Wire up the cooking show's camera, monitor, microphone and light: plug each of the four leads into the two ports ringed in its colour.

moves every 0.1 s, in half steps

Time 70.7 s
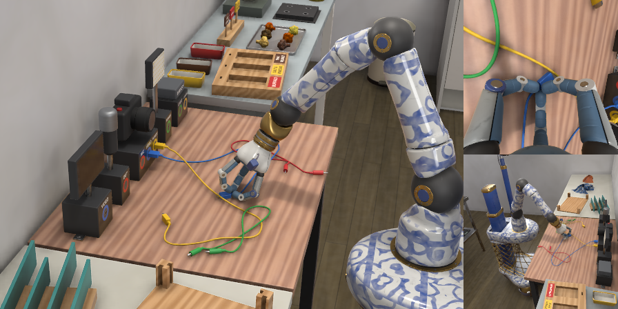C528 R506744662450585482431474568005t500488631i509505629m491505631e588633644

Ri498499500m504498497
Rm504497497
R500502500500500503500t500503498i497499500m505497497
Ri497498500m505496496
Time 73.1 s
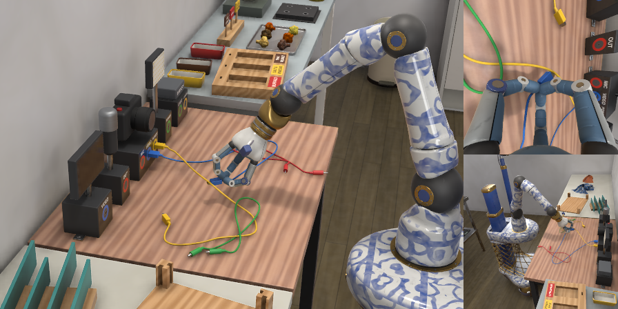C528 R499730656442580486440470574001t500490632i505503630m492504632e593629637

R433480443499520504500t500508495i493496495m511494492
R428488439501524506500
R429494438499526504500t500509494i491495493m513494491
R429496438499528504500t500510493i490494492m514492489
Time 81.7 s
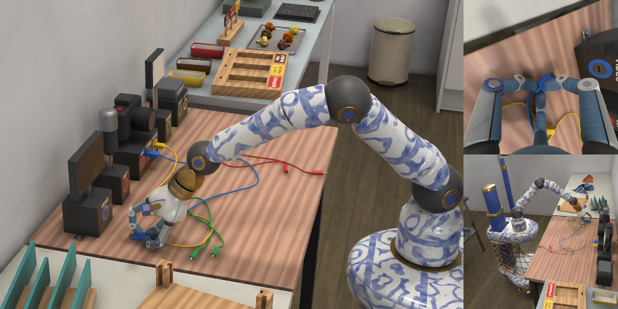C528 R457744612447585506467474591014t500485633i513508633m487508633e559649597

hold
R500502500t500503498i495497497m505497497
hold
R501500498500500503500
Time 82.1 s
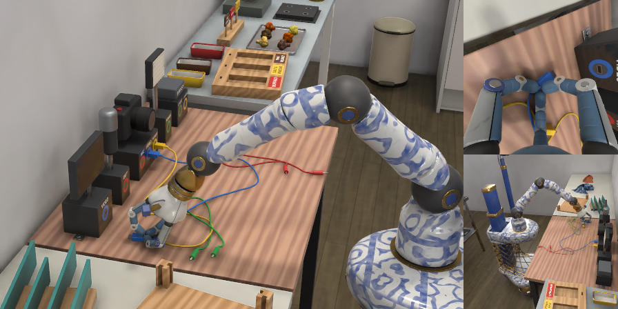C528 R457744612447585506467474591007t500487631i509505630m491505630e559649597

R501500498501500506500t500501500i498499500
R500500500501500508500
R500498500500500510500t500502500m502499499
R500496500
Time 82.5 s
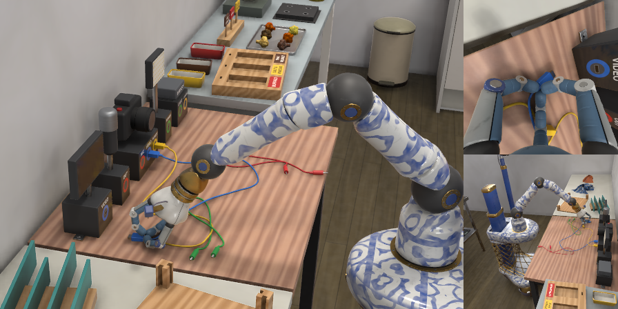C528 R457744612443582506469471590005t500488631i508505630m491505630e560647598

R500496500500500503500t500502499m503498499
R500496500t500503498i497498499m504497498
Ri497498499
Rt500504498i496498498m505496497
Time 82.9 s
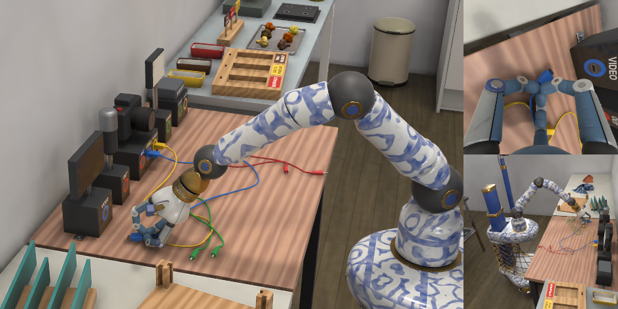C528 R457743612442581506469471590002t500489631i506503629m492505631e561647598

R500498500
Rt500505498i496498498m506495496
Rt500506497i495497497m507494494
Ri494497496m508494493
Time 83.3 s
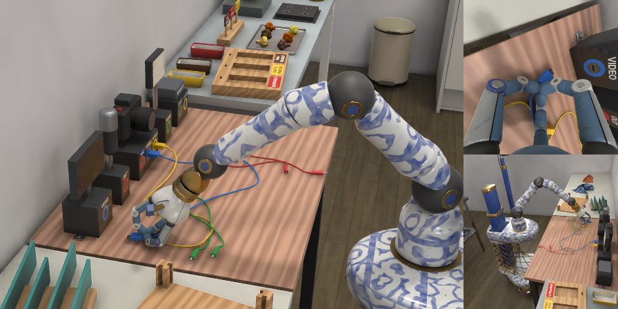C528 R457743612442581506469471590001t500490631i506503630m492505632e561647598

R494494505t500507496i493496496m509493493
R489490509500502500500t500508495i493496495m510493492
R485486511501510506500
R483486510502520511500
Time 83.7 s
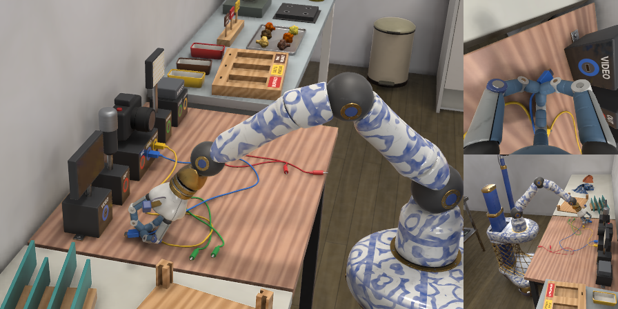C528 R455741614441580508472470591001t500490632i505503630m492505632e560647597

R481484509504526515500
R481486509504528515500
R480482511505522513500t500509494i491496494m512491490
R478480514506516509500t500510493i490495492m513490488
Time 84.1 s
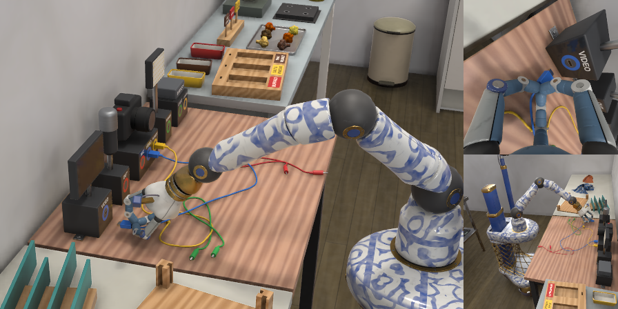C528 R451738617436573522492466594001t500490632i505503630m492505632e560652585

R477480515504510505500t500509493i491496493m512491489
R481484513t500507495i493497495m510492491
R490490508
R498496503
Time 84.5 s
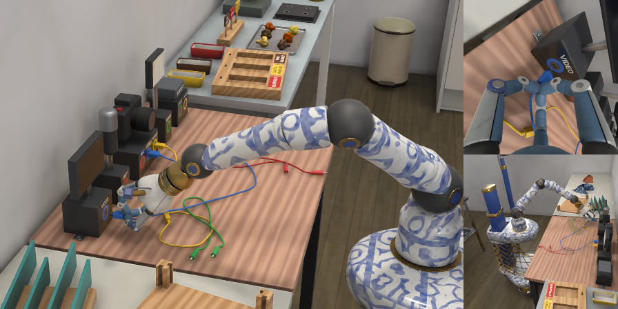C528 R447734619435572526497464593001t500490632i505503630m492505632e559655583

hold
hold
R500500500
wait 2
R497500500503496502500t500509493i491497493m512491488
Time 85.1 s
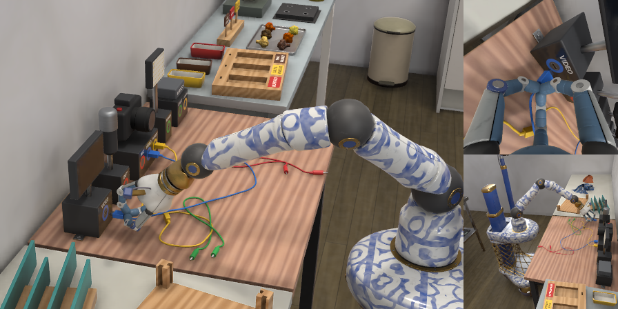C528 R447734619435571526497464593001t500490632i505503630m492505632e559655583

R493502503507492505500i491496493m512490488
R490502503508492506500
R490502503508492506500
R492502501
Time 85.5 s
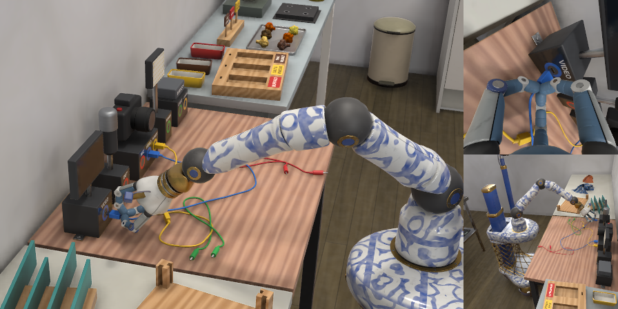C528 R445735620431567525493458591001t500490632i505503630m492505632e558655585

R490500503
R490502503
R490502503
R490500503t500511492i489496492m514489486
